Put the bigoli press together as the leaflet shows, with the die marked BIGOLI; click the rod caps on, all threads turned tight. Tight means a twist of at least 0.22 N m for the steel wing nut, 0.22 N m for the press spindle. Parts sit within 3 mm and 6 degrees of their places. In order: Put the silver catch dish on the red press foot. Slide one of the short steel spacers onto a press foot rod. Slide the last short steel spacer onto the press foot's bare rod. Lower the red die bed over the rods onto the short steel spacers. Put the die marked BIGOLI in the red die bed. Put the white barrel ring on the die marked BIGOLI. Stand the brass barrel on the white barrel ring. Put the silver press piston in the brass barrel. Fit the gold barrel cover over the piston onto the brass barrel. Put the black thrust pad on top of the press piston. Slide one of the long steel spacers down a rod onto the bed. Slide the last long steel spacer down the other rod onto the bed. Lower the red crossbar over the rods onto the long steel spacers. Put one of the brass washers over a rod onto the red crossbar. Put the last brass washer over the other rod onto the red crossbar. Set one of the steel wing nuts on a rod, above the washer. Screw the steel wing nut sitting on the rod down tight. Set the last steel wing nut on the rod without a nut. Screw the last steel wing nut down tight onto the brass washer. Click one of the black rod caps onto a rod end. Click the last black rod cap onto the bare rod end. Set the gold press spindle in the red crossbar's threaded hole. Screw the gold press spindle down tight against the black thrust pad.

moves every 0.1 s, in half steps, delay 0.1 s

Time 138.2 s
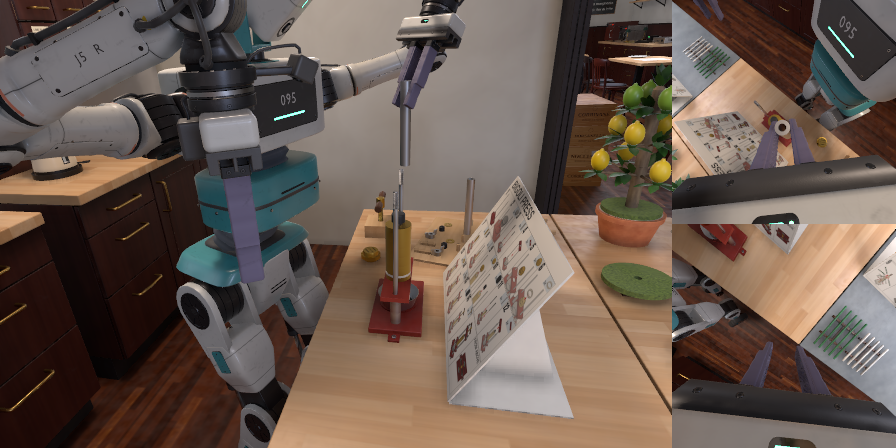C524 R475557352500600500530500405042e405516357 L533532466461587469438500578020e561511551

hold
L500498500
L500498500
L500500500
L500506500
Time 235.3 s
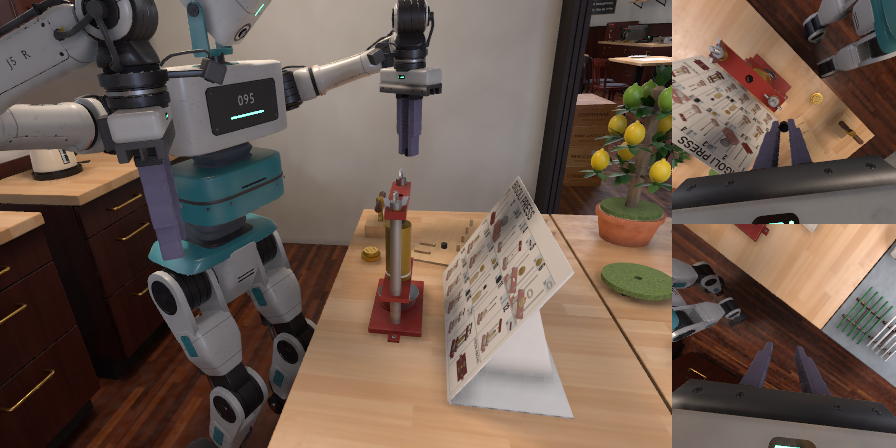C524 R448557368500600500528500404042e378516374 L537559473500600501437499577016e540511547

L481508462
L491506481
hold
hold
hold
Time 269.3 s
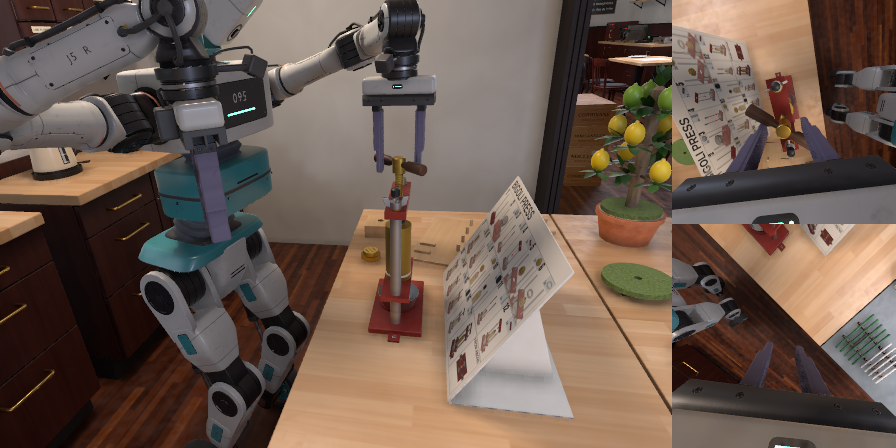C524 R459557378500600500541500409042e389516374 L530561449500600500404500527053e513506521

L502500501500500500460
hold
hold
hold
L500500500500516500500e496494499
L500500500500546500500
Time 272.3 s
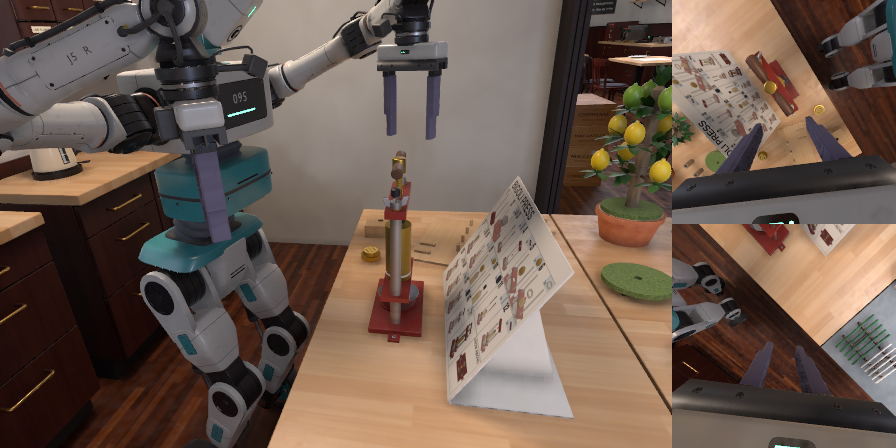C524 R459557378500600500541500409042e389516374 L539547467500600499422501562079e517500535

L516492535
L508496517
hold
hold
hold
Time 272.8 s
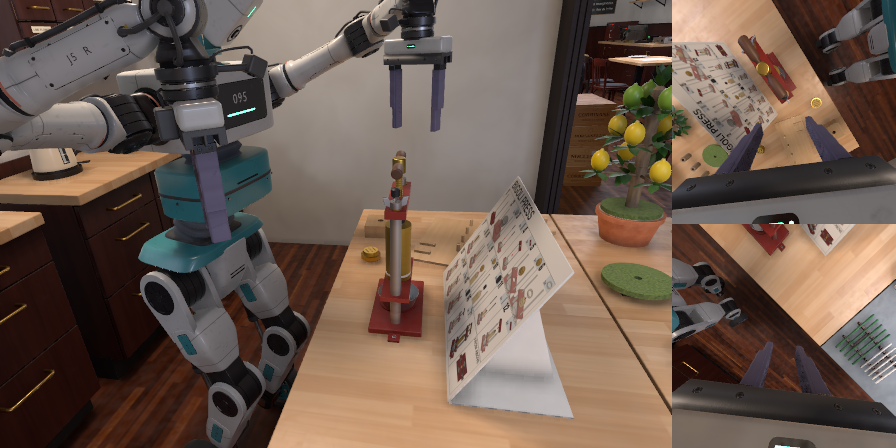C524 R459557378500600500541500409042e389516374 L542545474500600500422500562079e519499542

hold
hold
hold
hold
hold
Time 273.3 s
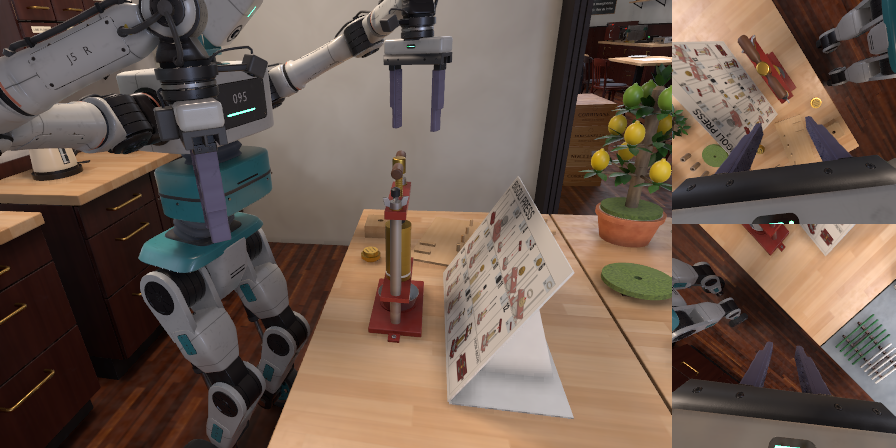C524 R459557378500600500541500409042e389516374 L542545474500600500422500562079e519499542

hold
hold
hold
hold
hold
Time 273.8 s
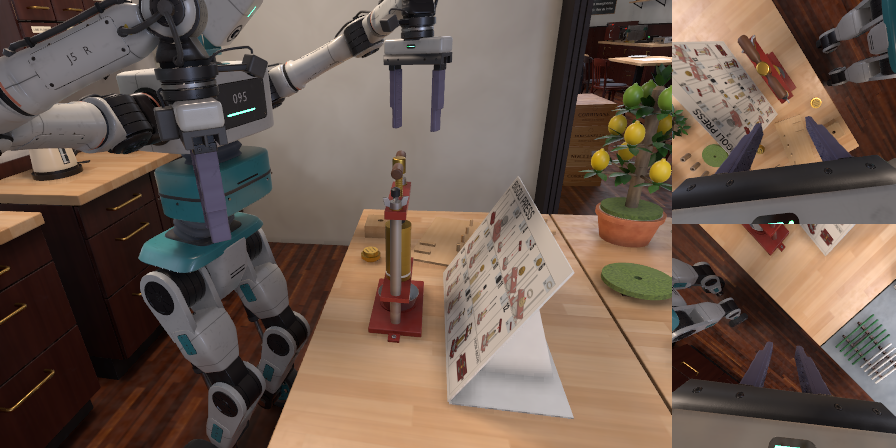C524 R459557378500600500541500409042e389516374 L542545474500600500422500562079e519499542

done
